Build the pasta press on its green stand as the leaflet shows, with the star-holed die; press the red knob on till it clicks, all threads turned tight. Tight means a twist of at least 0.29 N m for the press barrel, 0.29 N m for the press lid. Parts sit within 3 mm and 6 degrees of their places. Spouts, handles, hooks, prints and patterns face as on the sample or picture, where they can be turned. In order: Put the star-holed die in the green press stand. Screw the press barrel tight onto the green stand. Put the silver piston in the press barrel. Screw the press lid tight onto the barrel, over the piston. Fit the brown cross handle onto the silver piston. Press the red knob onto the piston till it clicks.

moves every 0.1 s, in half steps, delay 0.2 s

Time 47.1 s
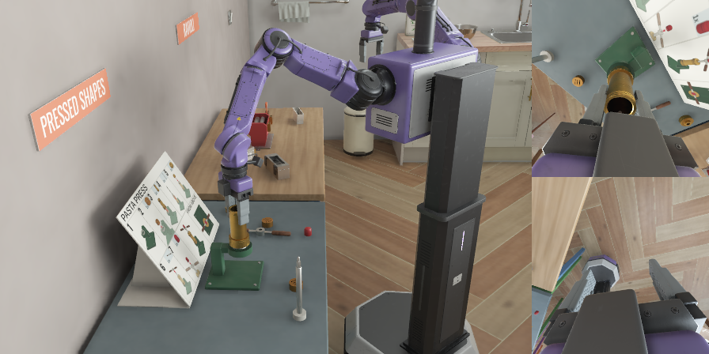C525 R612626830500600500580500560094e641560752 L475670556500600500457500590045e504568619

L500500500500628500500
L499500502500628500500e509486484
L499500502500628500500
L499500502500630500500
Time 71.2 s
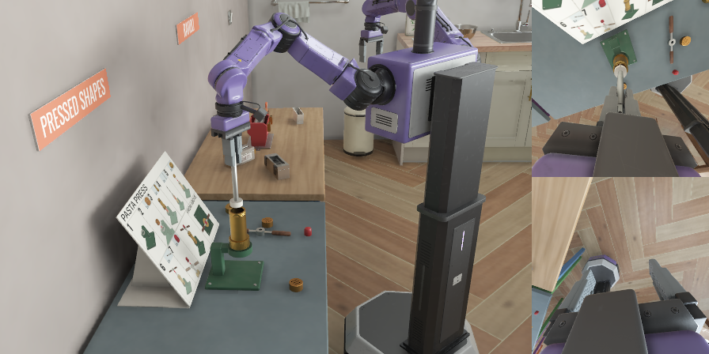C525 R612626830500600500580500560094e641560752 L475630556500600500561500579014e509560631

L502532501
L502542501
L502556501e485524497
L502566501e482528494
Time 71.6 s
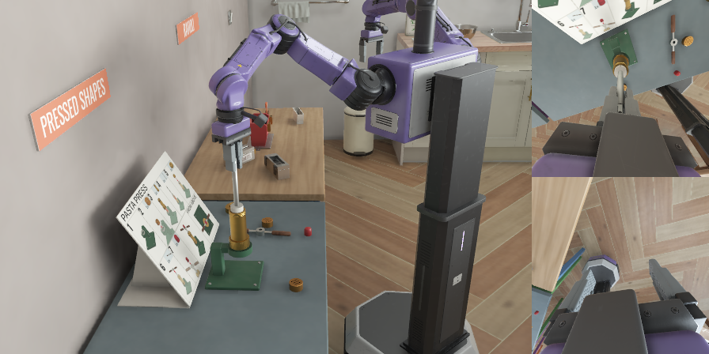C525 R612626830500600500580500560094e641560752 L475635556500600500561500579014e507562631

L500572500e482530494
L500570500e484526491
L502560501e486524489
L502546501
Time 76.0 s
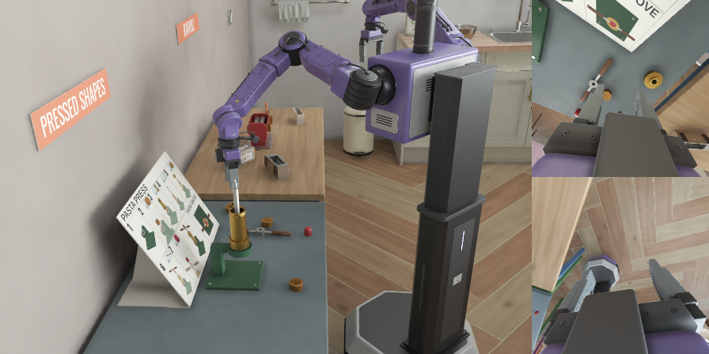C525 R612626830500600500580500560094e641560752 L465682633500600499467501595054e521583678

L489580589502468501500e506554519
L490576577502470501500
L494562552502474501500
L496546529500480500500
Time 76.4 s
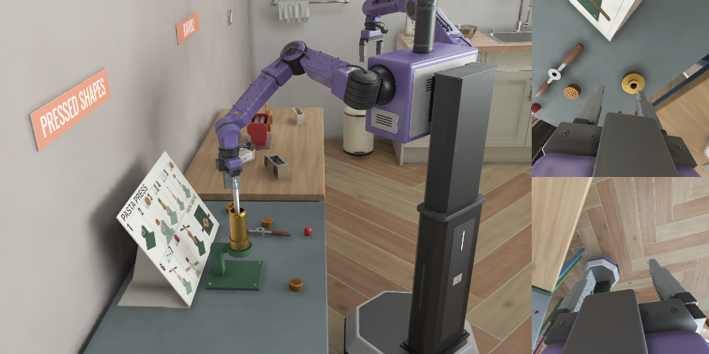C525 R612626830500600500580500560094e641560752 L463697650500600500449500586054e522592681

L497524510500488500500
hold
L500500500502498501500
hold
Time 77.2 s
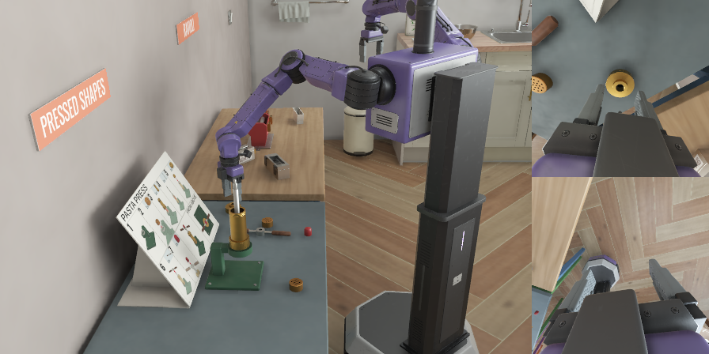C525 R612626830500600500580500560094e641560752 L463705655500600500439500579054e522596681

L500530500
L500530500
L501526498e500520500
hold
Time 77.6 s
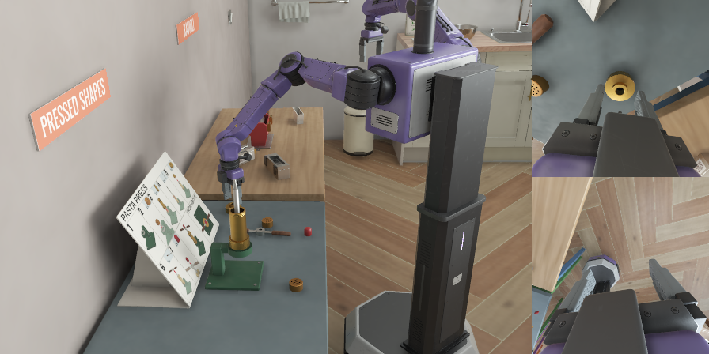C525 R612626830500600500580500560094e641560752 L463710656500600500439500580054e520599680

hold
hold
L500500500500500500460
L500500500500500500460
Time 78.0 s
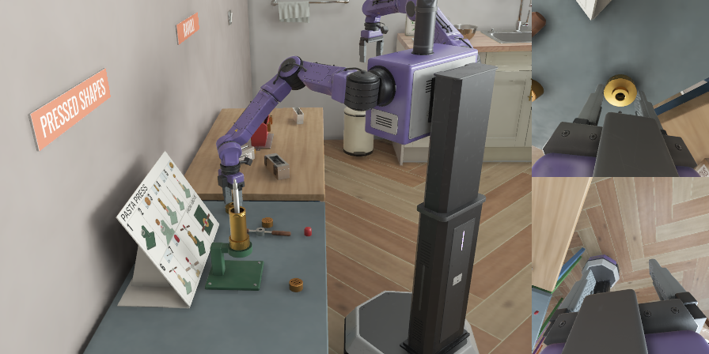C525 R612626830500600500580500560094e641561752 L463712655500600500439500580054e520601680

L500500500500500500460
L500500500
hold
L500500500500500500460
L500500500500500500490
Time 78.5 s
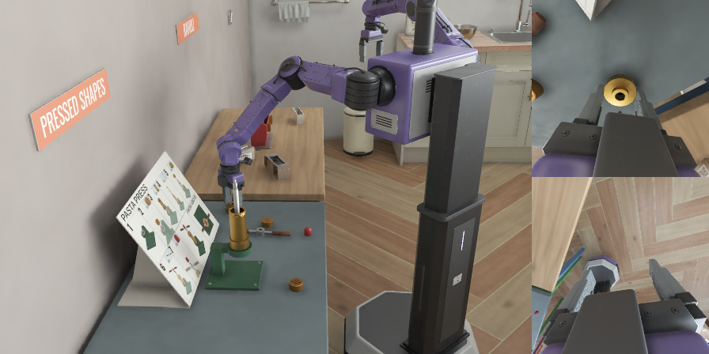C525 R612626830500600500580500560094e641561752 L463712655500600500439500580029e520601680

L500500500500500500490
L500498500500498500490
L500482500500492500500
L501462496500482500500
L503434480500470500500
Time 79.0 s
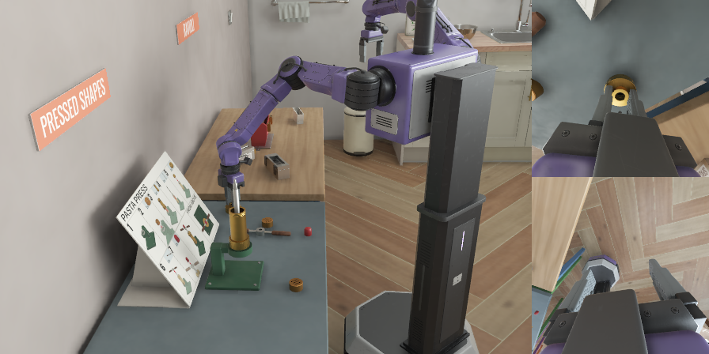C525 R612626830500600500580500560094e641561752 L463711655500600500438500579028e520601680

L507416460500460500500e506444499
L509408434500454500500e503438492
L510408416500454500500e498442486
L512412402500454500500
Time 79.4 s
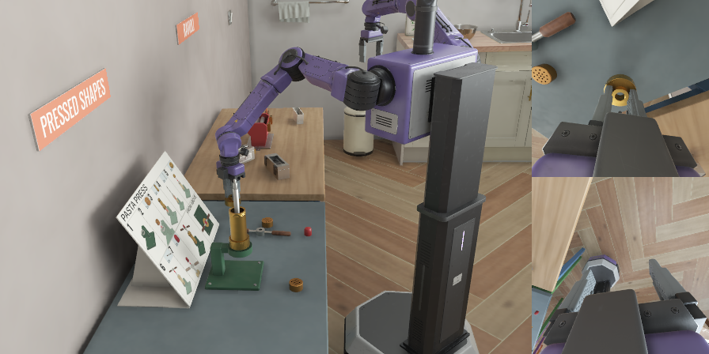C525 R612626830500600500580500560094e641560752 L463696648499600500420500561028e522591680

L513410398500454500500
L513410395498454499500
L514408396498454499500e487448463
L514408396498454499500e487456463
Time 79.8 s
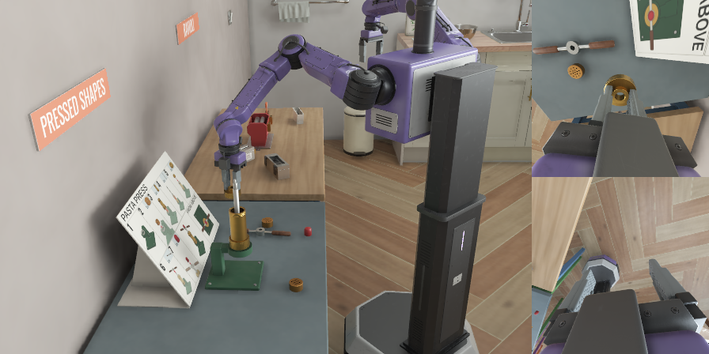C525 R612626830500600500580500560094e641560752 L465683632499600500408499539028e520580675

L513410398500452500500e489458462
L513410398500452500500e486460458
L513410398500454500500e486462455
L513410398500454500500
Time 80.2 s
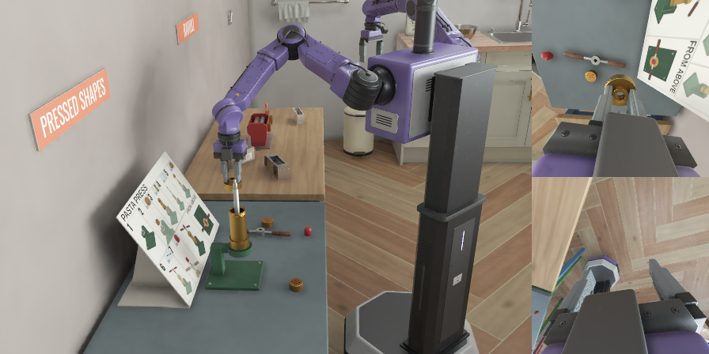C525 R612626830500600500580500560094e641561752 L468667614500600500401500511028e518572668

L514410396500454500500
L513410398498454499500
L512410397498454499500e483474445
L513410398498454499500e484478444
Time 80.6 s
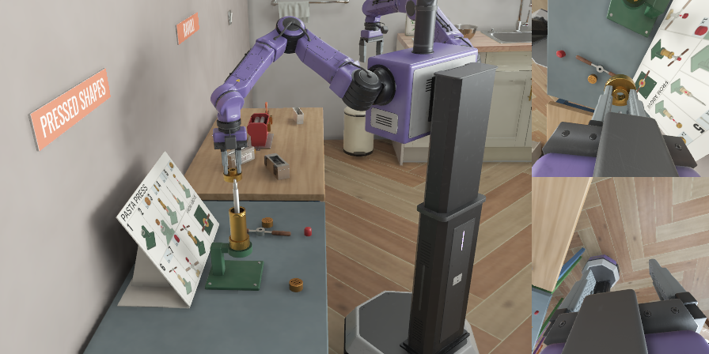C525 R612626830500600500580500560094e641561752 L470648593500600500402500479028e515565659

L513412398500454500500e484478438
L514420393499454502500
L514432391499454502500
L515458389499454502500
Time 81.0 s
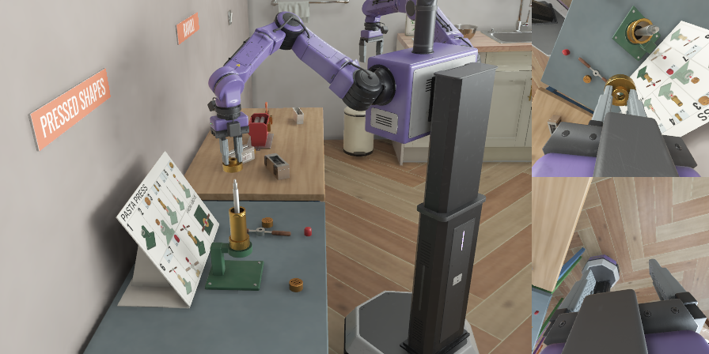C525 R612626830500600500580500560094e641560752 L472635577500600500411500455028e512561648

L514482396500456500500e475508422
L511504421498462499500e477516441
L504514451498470499500
L501512478497482500500
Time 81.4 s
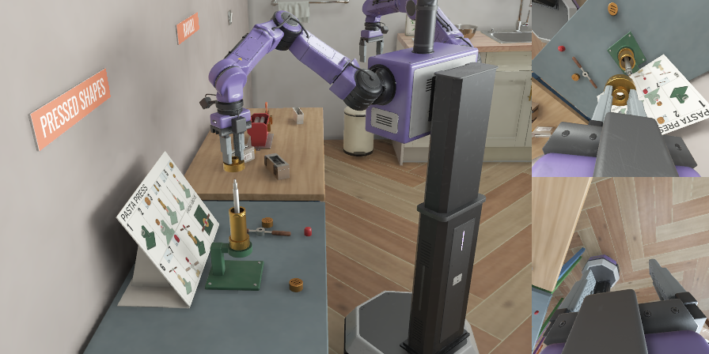C525 R612626830500600500580500560094e641560752 L475630558500600501426501432028e509560634

hold
L502498501499498502500
hold
hold
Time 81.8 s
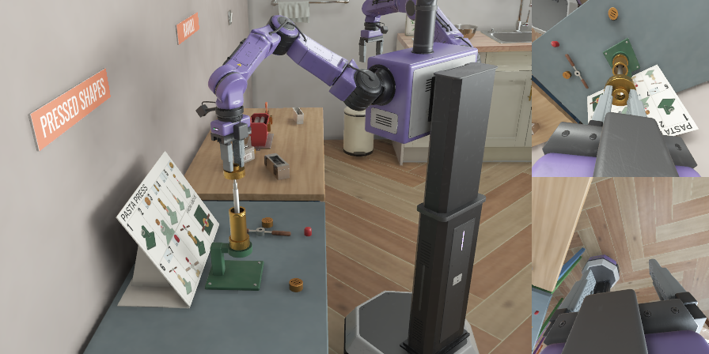C525 R612626830500600500580500560094e641560752 L475632556500600499432500427028e508562632

L500508500
L499520502
L500534503
L500542503
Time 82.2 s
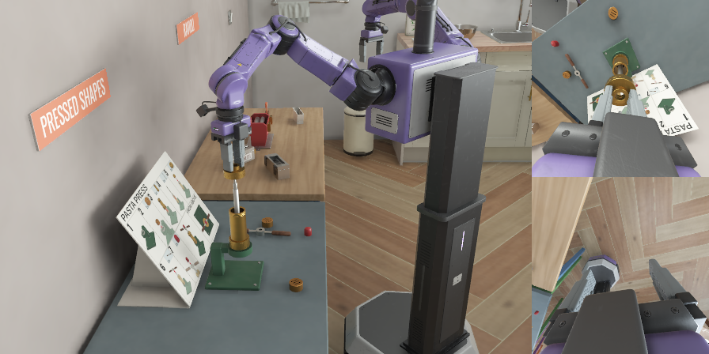C525 R612626830500600500580500560094e641560752 L475633556500600500432500427028e507562632

L502546501
L500546500e487520498
L500538500e488520496
L500532500
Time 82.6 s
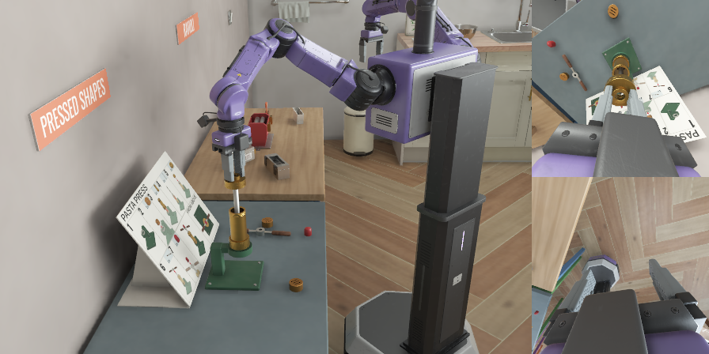C525 R612626830500600500580500560094e641560752 L475641556500600500432500427028e506564631

L502522501
L502514501
L502506501
hold
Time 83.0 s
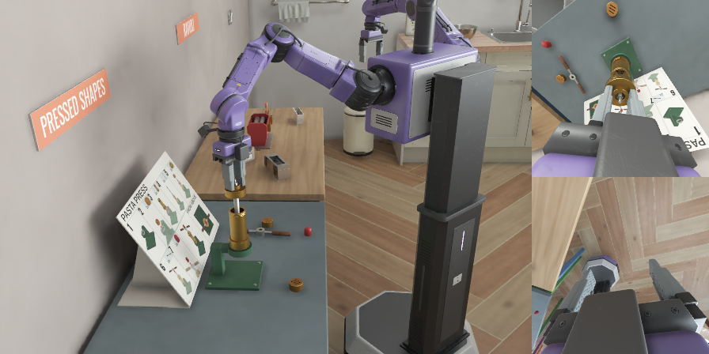C525 R612626830500600500580500560094e641561752 L475646556500600500432500427028e504567631

hold
hold
L500510500
L500524500
L503540500
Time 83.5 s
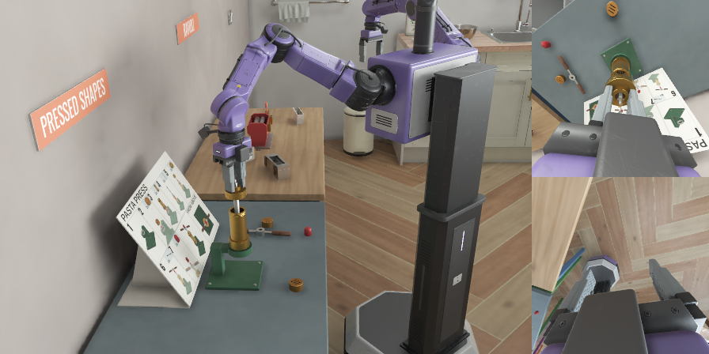C525 R612626830500600500580500560094e641561752 L475647556500600500432500427028e504567631

L502548501
L503546500
L500536500
L500524500
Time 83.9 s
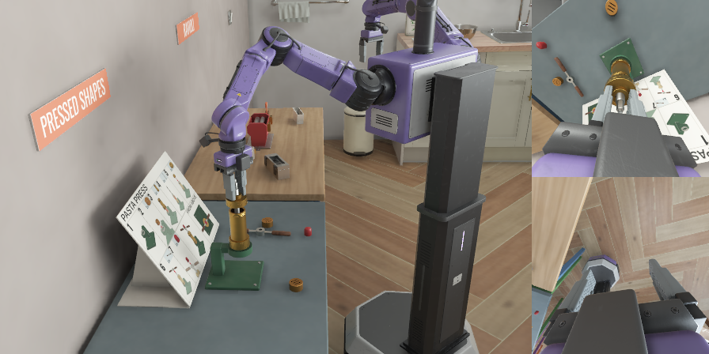C525 R612626830500600500580500560094e641561752 L475655556500600500432500427028e503570629

L500516500500508500500e494512498
L502508501500546500500e496508499
L500506503500588500500e498502499
L499506502500620500500
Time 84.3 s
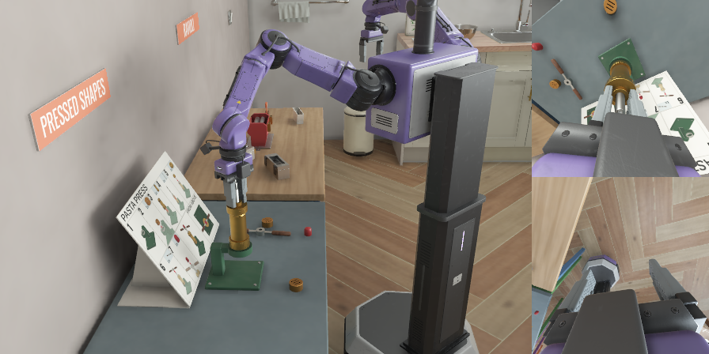C525 R612626830500600500580500560094e641560752 L475658556500600500427500432028e502571629

L499506502500632500500e501496496
L499506502500634500500
L499506502500636500500
L499506502500634500500e504494495
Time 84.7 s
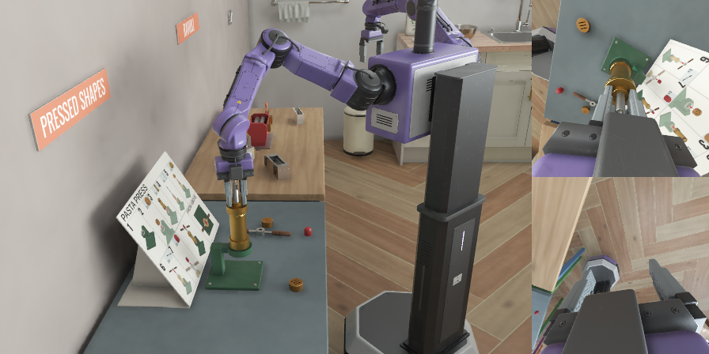C525 R612626830500600500580500560094e641560752 L475658556500600500400500501028e502570628

L499506502500636500500
L499506502501634498500
L499506502500634500500e503494492
L499506502500634500500
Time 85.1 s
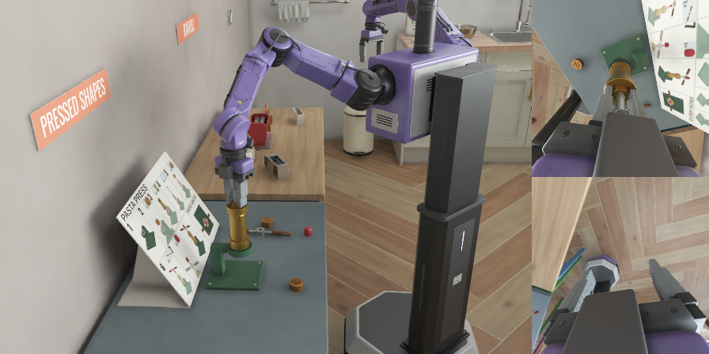C525 R612626830500600500580500560094e641560752 L475658556499600500432500574028e503569627

L499506502500636500500
L499506502500636500500e504490491
L499506502500634500500
L499506502498634499500
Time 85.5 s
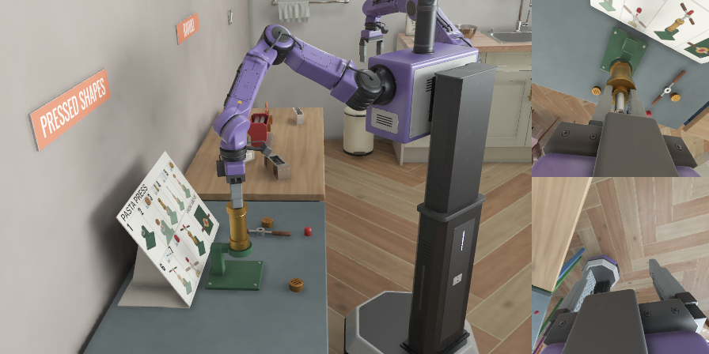C525 R612626830500600500580500560094e641560752 L475658556499600500518500598028e504567625

L499506502498634499500e507490490
L499506502500636500500
L499506502500636500500e507490490
L500506503500634500500
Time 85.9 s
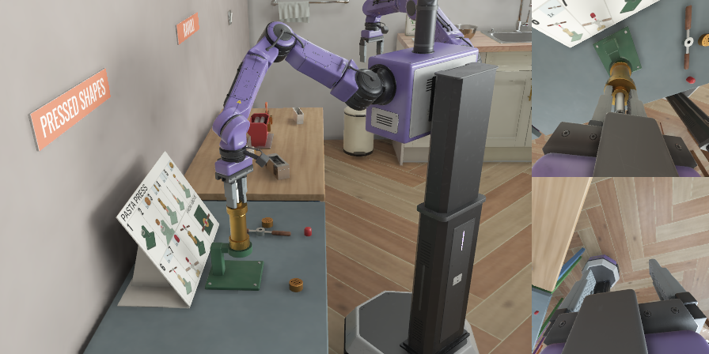C525 R612626830500600500580500560094e641561752 L475659556500600500578500563028e505565623

L500506503500634500500
L500506503500634500500e510484483
L500506503500628500500
L500506503501590498500
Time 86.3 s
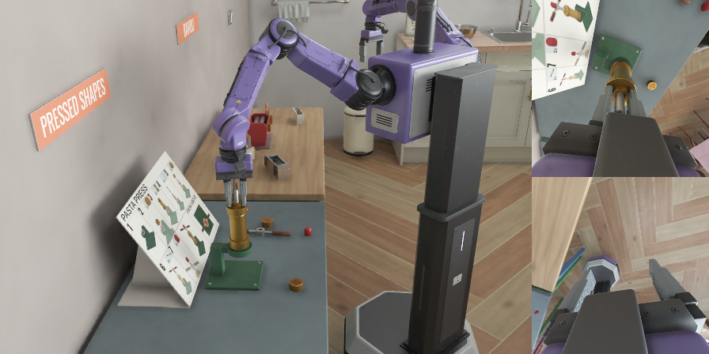C525 R612626830500600500580500560094e641560752 L475659556500600500599500486028e507562621

hold
L500506503
hold
L500506503501502498500
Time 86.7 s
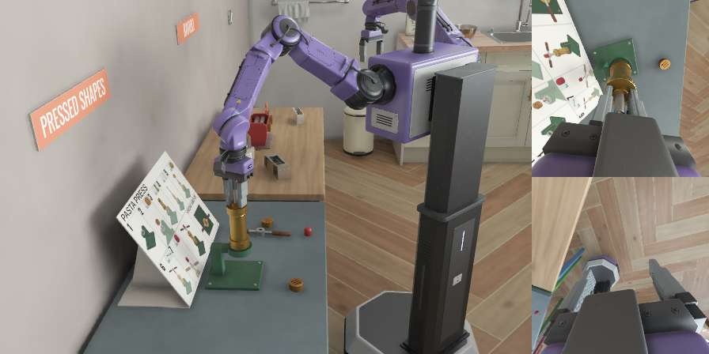C525 R612626830500600500580500560094e641560752 L475659556500600499586500449028e508560619

hold
hold
L500502503
L500500503501500498512
hold
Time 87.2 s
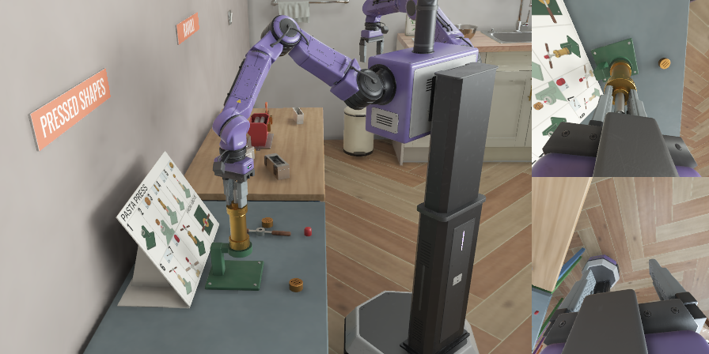C525 R612626830500600500580500560094e641560752 L475659556500600499586500449028e508560619

hold
hold
L500498500500492500500
L500500500500454500500e493510510
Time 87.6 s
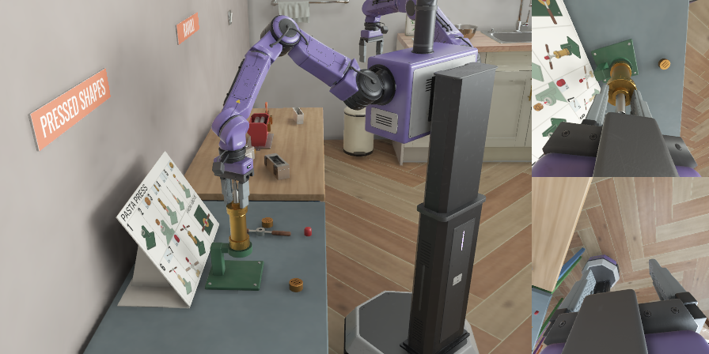C525 R612626830500600500580500560094e641560752 L475659556500600500586500449040e508560620

L500500500500412500500
L500500500500380500500
L500498500500370500500e488516516
L501500498500368500500
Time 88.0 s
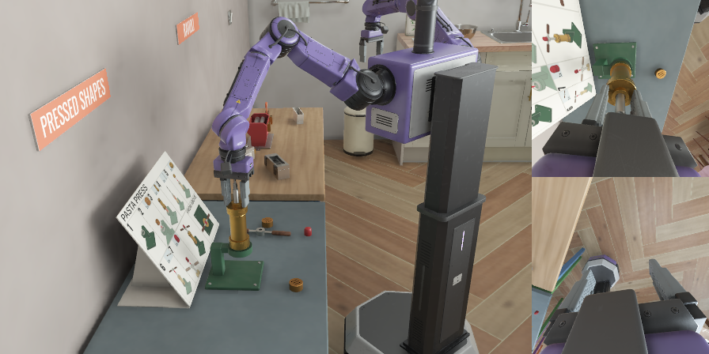C525 R612626830500600500580500560094e641560752 L475659556500600500599500489040e507562621

L501500498500368500500e488518516
L500500500500368500500
L500500500500368500500e491516516
L500500500500368500500
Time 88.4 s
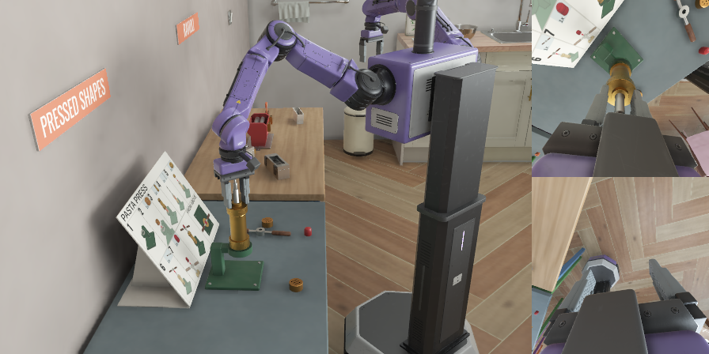C525 R612626830500600500580500560094e641560752 L475659556500600500576500565040e505565624

L500500500500368500500
L500500500500368500500e493512510
L500500500500368500500
L500500500500368500500
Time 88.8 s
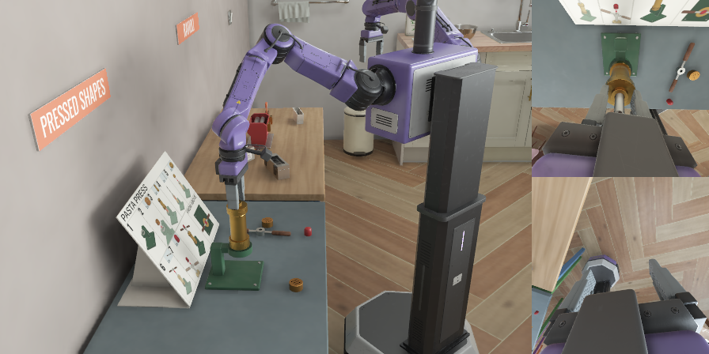C525 R612626830500600500580500560094e641560752 L475659556500600500506500600040e504567626

L502500501500368500500e494512508
L502500501500368500500
L501498498500368500500
L500498500500368500500e496508505
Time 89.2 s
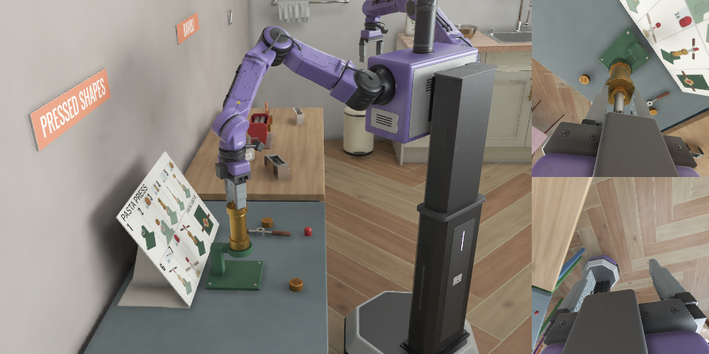C525 R612626830500600500580500560094e641560752 L475659556500600500431500573040e503569627

L500500500500368500500
L500500500500368500500e494512508
L500500500499368502500
L501500498500368500500
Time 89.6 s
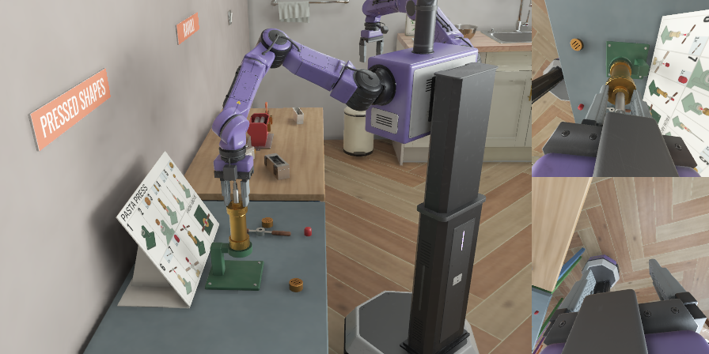C525 R612626830500600500580500560094e641560752 L475659556500600500400500490040e502570628

L500500500500368500500e498506503
L500500500500368500500
L500498500500368500500e497508508
L500500500500368500500
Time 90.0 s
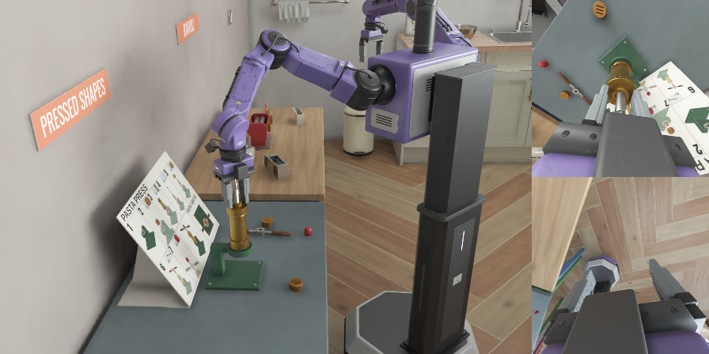C525 R612626830500600500580500560094e641560752 L475659556500600500431500428040e502572629

L500500500500368500500
L500500500500368500500e498506503
L500500500499376502500
L501498498500412500500
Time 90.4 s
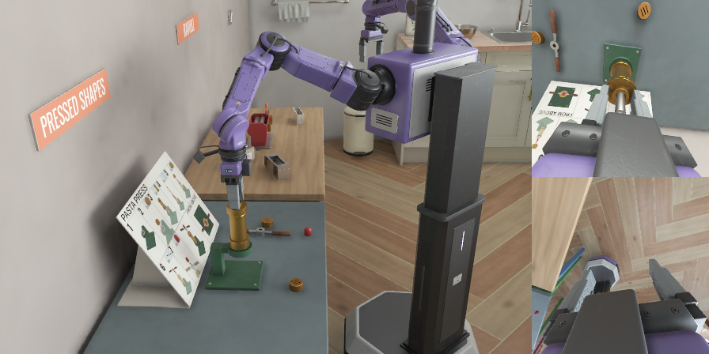C525 R612626830500600500580500560094e641560752 L475659556500600500505500400040e501572629

L500500500500456500500
hold
hold
hold
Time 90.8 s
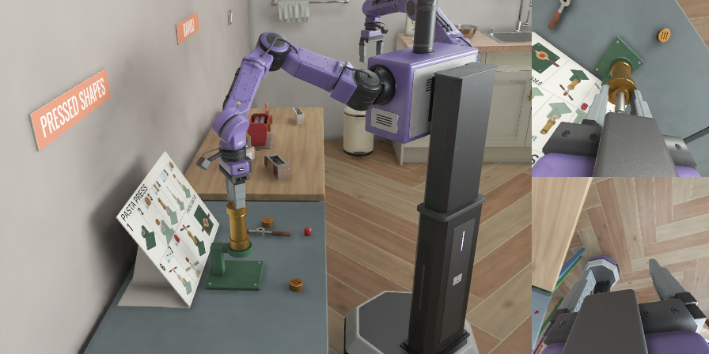C525 R612626830500600500580500560094e641560752 L475659556500600500543500410040e501573629

L500498500500500500460
hold
hold
hold
L502500501500508500500
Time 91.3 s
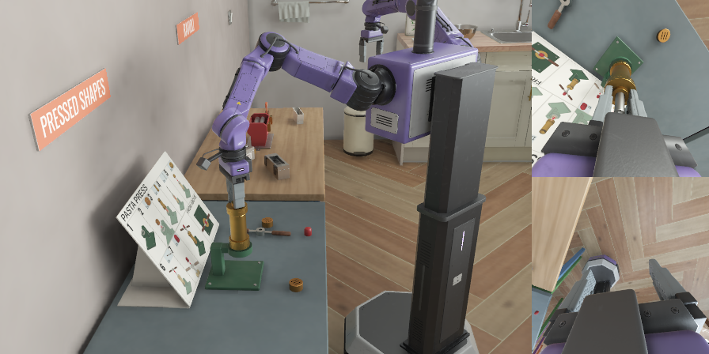C525 R612626830500600500580500560094e641560752 L475659556500600500543500410028e501573629

L502500501500546500500
L502500501500590500500e500500503
L502500501500620500500
L502500501500630500500
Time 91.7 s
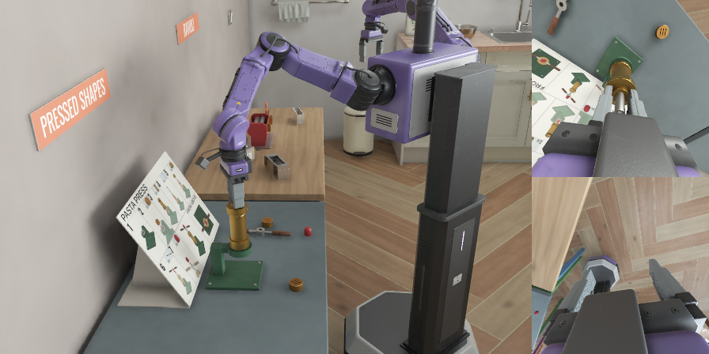C525 R612626830500600500580500560094e641560752 L475659556500600500521500402028e501572629

L500500500500632500500e501496498
L500500500500632500500
L500500500500632500500e500500500
L500500500500632500500
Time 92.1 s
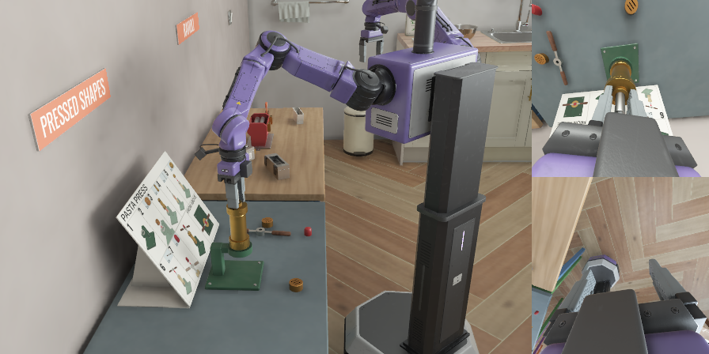C525 R612626830500600500580500560094e641560752 L475659556500600500436500423028e501572629

L500500500500632500500
L500500500500632500500e502494497
L500500500500632500500
L500500500500634500500e501496498
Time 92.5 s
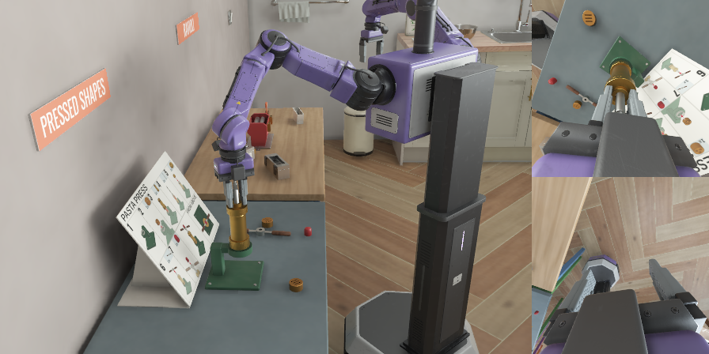C525 R612626830500600500580500560094e641560752 L475659556500600500400500494028e502571628

L500500500500632500500
L500500500500632500500e504494495
L500500500500632500500
L499500502500632500500e505492494
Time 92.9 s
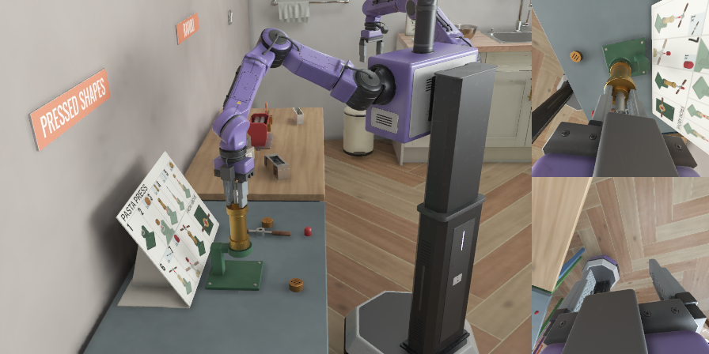C525 R612626830500600500580500560094e641560752 L475659556500600500420500560028e503569627

L499500502500632500500
L499500502500632500500e503492492
L499500502500634500500
L499500502500632500500e504492491
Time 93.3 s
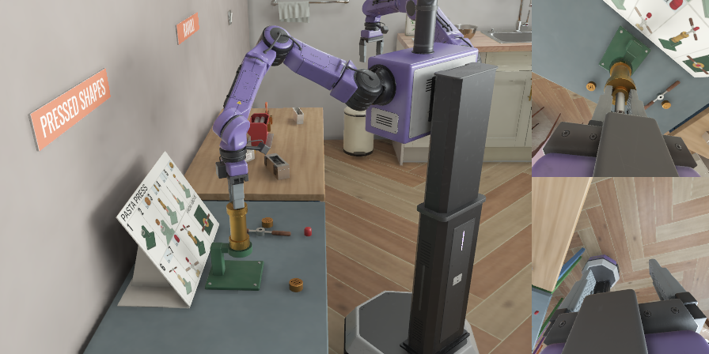C525 R612626830500600500580500560094e641560752 L475659556500600500489500599028e504568626

L499500502500632500500
L499500502500632500500e506490492
L499500502500634500500
L499500502500632500500
